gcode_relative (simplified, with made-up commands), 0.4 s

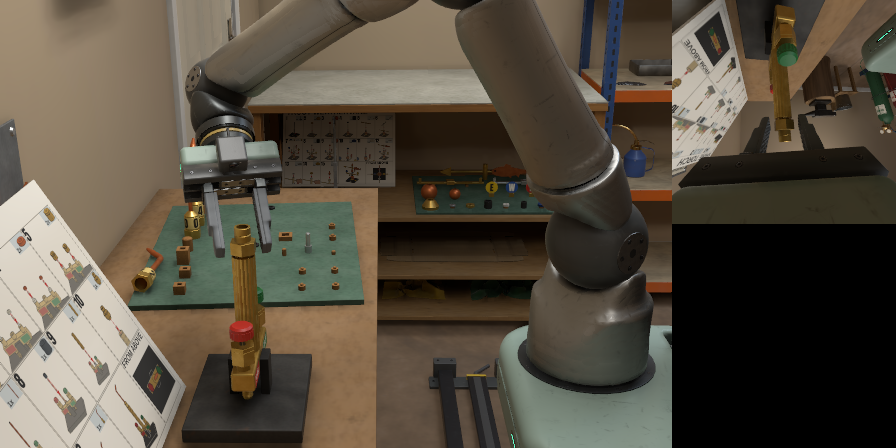R 446 92 199, -22 76 -61, -96 -28 0, 40. Base. Camera 291 985 549, 5 -94 -35, -100 -5 -2

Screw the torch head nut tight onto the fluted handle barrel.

G91 G1 X2.7 Y3.6 Z2.2 A-8.4 B-3.1 C27.5 S39.8
